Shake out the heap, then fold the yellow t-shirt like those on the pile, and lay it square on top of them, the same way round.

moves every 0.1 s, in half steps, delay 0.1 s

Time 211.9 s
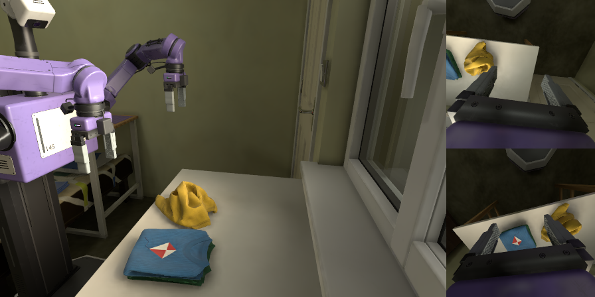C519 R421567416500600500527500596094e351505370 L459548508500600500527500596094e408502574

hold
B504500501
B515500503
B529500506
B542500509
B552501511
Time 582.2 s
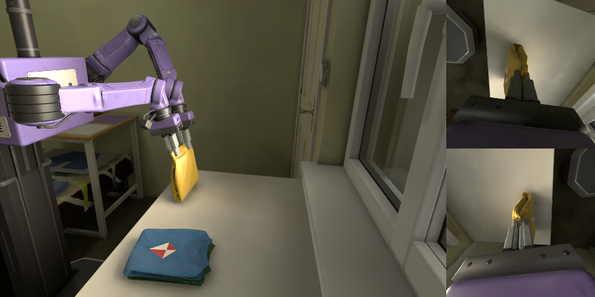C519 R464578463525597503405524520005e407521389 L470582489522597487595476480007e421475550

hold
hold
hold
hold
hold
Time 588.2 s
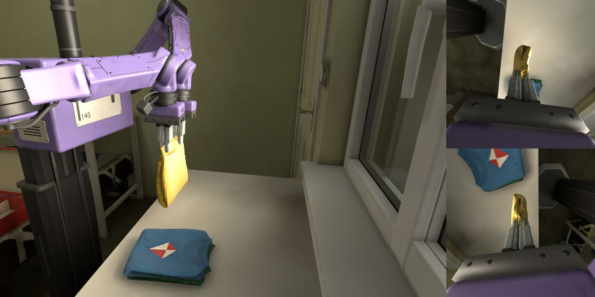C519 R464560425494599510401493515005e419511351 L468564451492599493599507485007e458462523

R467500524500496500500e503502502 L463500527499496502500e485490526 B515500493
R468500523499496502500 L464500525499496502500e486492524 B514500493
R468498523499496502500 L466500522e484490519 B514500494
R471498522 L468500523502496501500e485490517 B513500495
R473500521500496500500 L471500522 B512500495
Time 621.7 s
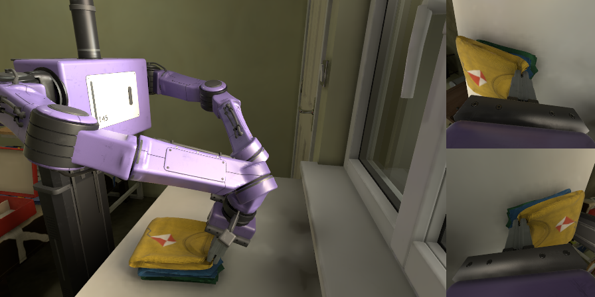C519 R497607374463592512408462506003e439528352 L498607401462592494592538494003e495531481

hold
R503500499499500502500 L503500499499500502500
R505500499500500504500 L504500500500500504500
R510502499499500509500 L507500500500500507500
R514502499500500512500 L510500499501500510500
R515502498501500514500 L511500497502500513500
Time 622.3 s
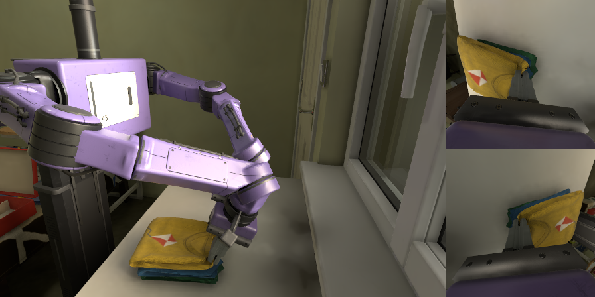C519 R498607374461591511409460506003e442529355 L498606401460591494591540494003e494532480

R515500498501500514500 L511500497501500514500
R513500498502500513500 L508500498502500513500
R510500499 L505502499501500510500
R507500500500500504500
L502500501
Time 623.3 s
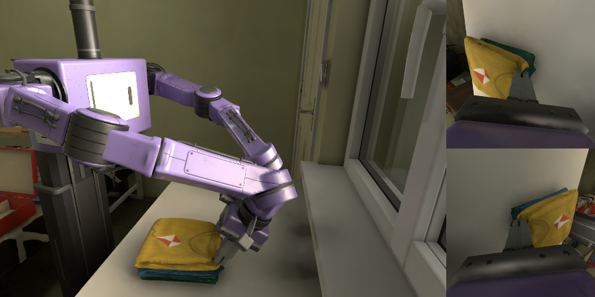C519 R501607373453587512413452506003e447532363 L501607400451587494587548494003e491536475

hold
hold
hold
R503498499 L502500501
R510500499501500498500 L507500500499500497500
R517498499500500493500 L516498500500500493500
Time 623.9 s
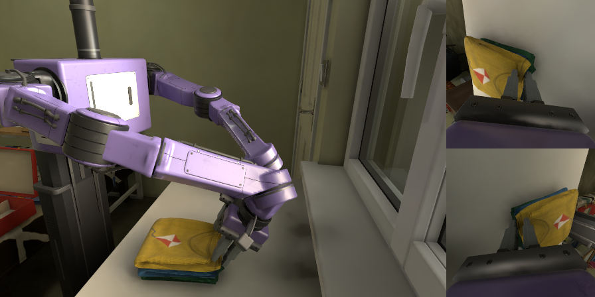C519 R501607373453587512413452506016e448532364 L501607400451587494587548494016e491536475

R524496498500500488500 L524494498500500488500
R529490499498500485500 L529488499500500484500
R529484499499500483500 L531484500500500481500
R528480500498500480500e489490479 L530480501498500480500
R524478503499500478500e482486471 L528480503498500480500
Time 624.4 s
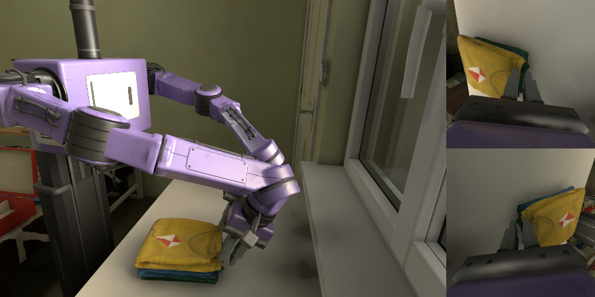C519 R506605373460591511409459506016e447530363 L506605400459591494591540494016e492532476

R525478505499500478500 L528478503498500480500e516476524
R526480504499500478500 L530482504498500480500
R525484505499500483500 L527484505500500481500
R522490506499500486500 L526490506499500486500
R516494505499500490500 L519494504499500490500
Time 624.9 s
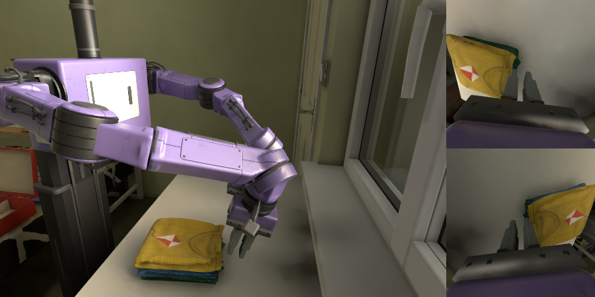C519 R511602374473596511404472506016e445528359 L511601401472596493596528494016e495528480

hold
R504498500
hold
hold
hold
R499506502501500503494 L499506502500500500494
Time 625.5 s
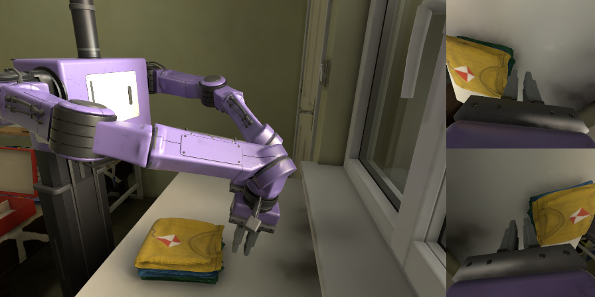C519 R512601374476597510403476507016e445527359 L513601401475597493597525493016e495527480

R496516502 L499514502501500503500
R493528503500500507500 L496526502500500507497
R492536502501500510497 L496536502501500510500
R491542504500500512500 L493542503502500513497
R489544503502500513497 L492544502502500513500
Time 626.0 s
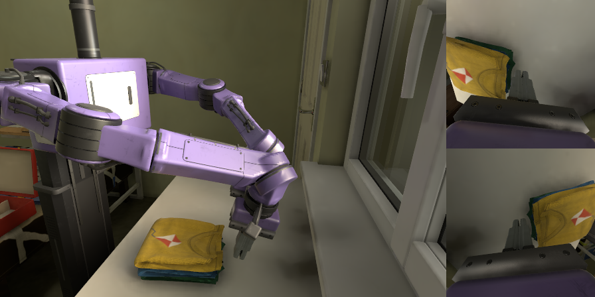C519 R511606375472595511405471507003e447530362 L513606402471595493595529494000e494531478

R491546504500500512500 L492546502500500512500
R490546501500500512500 L490546501500500512500
R490546501500500512500 L489546503500500512500
R487542502500500512500 L487542502500500512500
R478532501501500510500 L478534501501500510500
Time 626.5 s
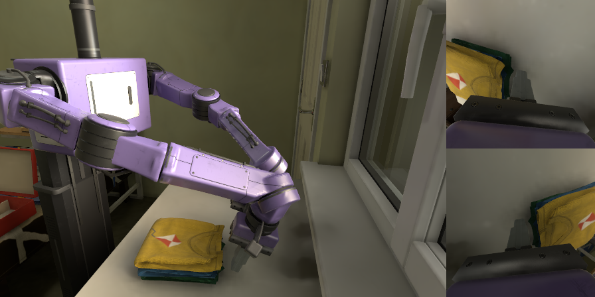C519 R510614375465593511407464506000e449535368 L511614402463593494593536494000e489537474

R468522502499500509500 L468524502502500508500
R467512501 L467512501
R470506503501500503500 L471506501
R480502502 L483500501
L489500503
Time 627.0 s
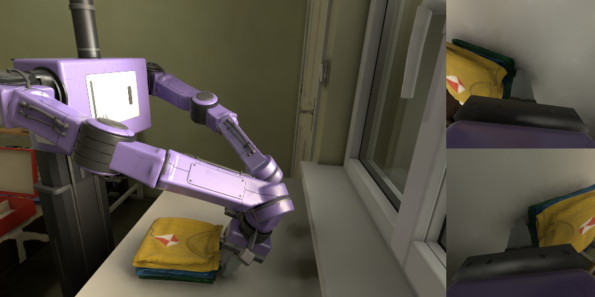C519 R504618375460591511409460506000e448537366 L505618402459591494591540494000e488540474

hold
hold
L500500500
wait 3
R494502499 L494500499
R487502499e491504483 L487498499
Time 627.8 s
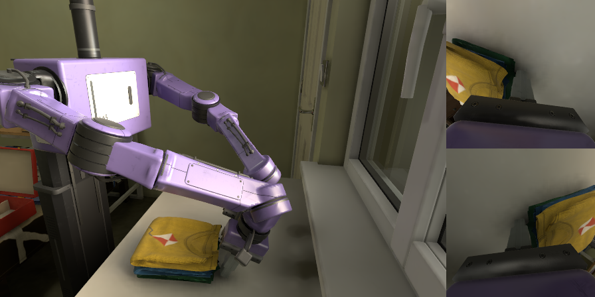C519 R504618375460591512409459506000e447537365 L505618402459591494591541494000e489540475

R482502499 L482498499
R479502497 L480498498
R479502497 L480498498
R480500495 L480500498e507504511
R485500498 L485500498
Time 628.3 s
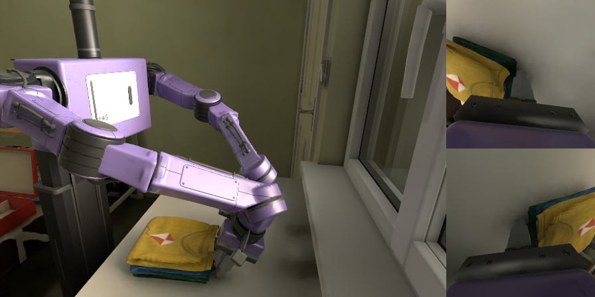C519 R500618375460591512409459506000e444536361 L502618402459591494591540494000e491539477

hold
hold
hold
hold
R512496500 L511496497498500499500
R524488498500500496500 L523486497498500496500
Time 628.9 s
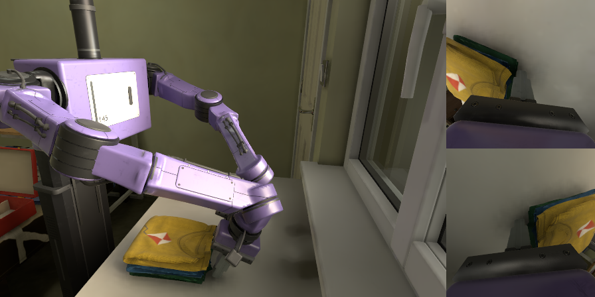C519 R499618375460591512409459506000e444536360 L500618402459591494591541494000e491539477

R534468497499500490500 L534468497498500492500
R536448498498500487500 L536448498498500487500
R529430499498500485500 L529432499500500484500
R520420498499500483500e479454464 L520420498499500483500
R513416498500500481500e470452456 L512416500500500481500
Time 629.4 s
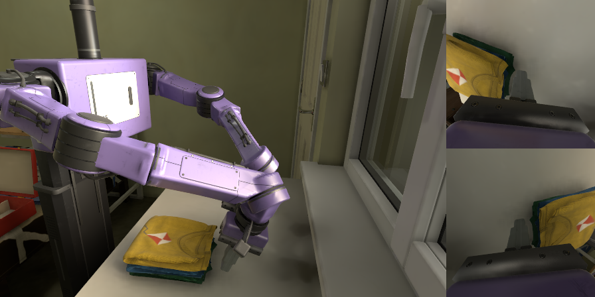C519 R505610375467594511406466506000e444530358 L506609401466594494594534494000e494532479

R507416497500500481500e468454455 L507416500500500481500e522438529
R503416499500500481500e467454457 L502416501500500481500
R499418502499500483500e464456460 L497420501499500483500
R495428501498500485500 L497428501498500485500
R493442500498500487500 L495444501498500487500
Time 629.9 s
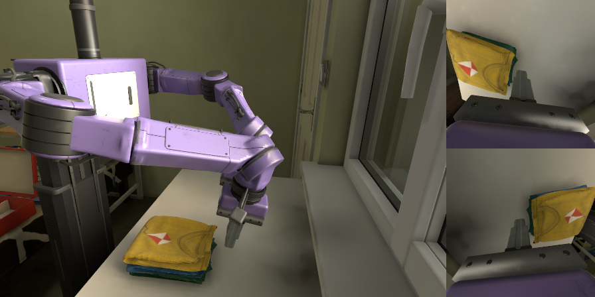C519 R506593374479597510403478507000e437521349 L507593401478597493597522494000e498520485

R495464501 L495464501
R497482501
hold
hold
hold
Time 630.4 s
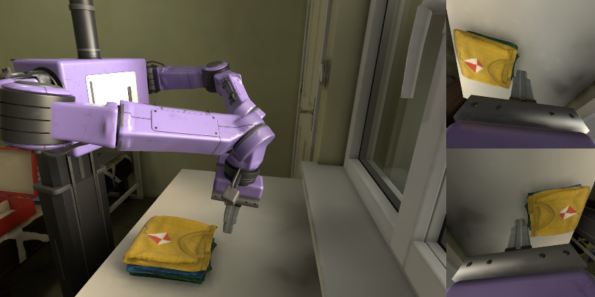C519 R505587374483598510402483507000e435519347 L506587401482598492598517493000e498516486

L500500500
R498498499500500500540 L499498502500500500540
R490488494501500498540 L491488515501500498540
R476474486500500496540 L481474533499500497540
R456454476500500493540 L466454561499500495540
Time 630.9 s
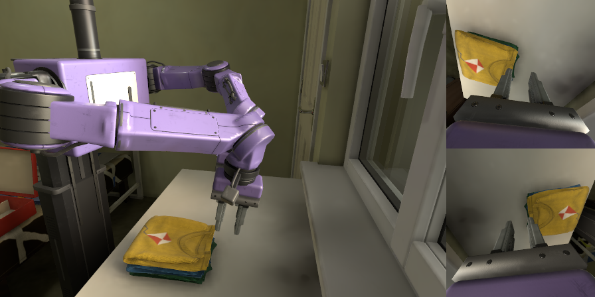C519 R504586373484598510402483507040e433518346 L505586403483598492598517493046e499514488

R440438469500500493540 L452436583500500493534e522438592
R431430463499500490500 L443428599501500491500
R426428460499500490500e406476451 L439428606502500489500
R425432458499500490500e403480456 L437432609501500491500
R423434457501500491500e406488462 L436436611501500491500
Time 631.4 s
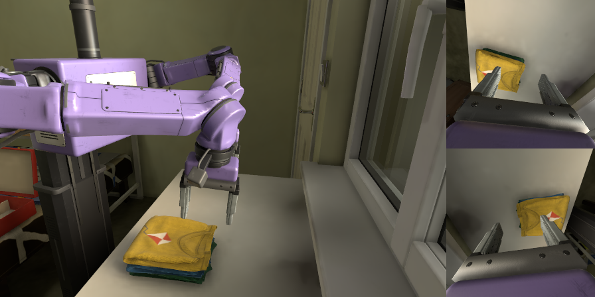C519 R491573366491599509401490507080e416512336 L495573421490599492599510494080e502501508

R422438458500498493500 L435438613501500491500
R422440458498500492500 L433442616501500491500
R421446460499500490500 L432446618502500489500e471456611
R424450459499500490500 L433450616501500491500e466466608
R434458465 L442458601501502491500e467476594
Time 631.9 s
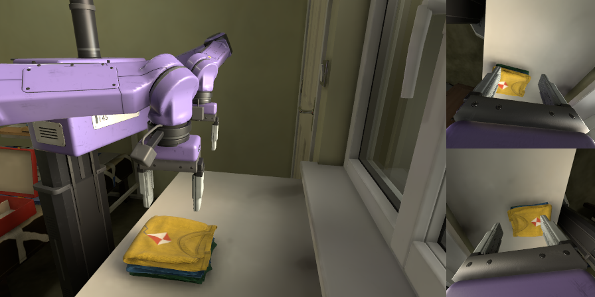C519 R476562358498600509400498507080e397511331 L482561443497600491600503494080e497491530

R447468471500500496500 L455468580501502494500e470484573
R466480482 L472482551
L486492527
hold
R499500497
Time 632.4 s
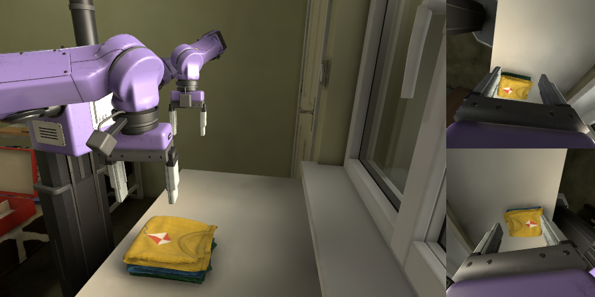C519 R469557354501600509400500507080e388512330 L476557454499600491600500493080e493489540

hold
hold
hold
hold
hold
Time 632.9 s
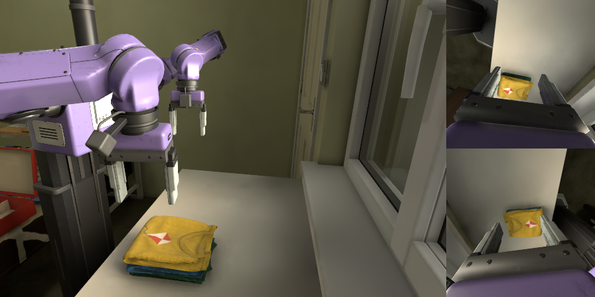C519 R469557354500600509400500507080e388512330 L476557454499600491600500493080e493489540

hold
hold
hold
hold
hold
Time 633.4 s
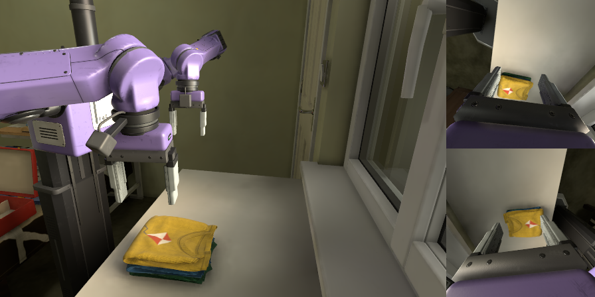C519 R469557354500600509400500507080e388512330 L476557454499600491600500493080e493489540

done
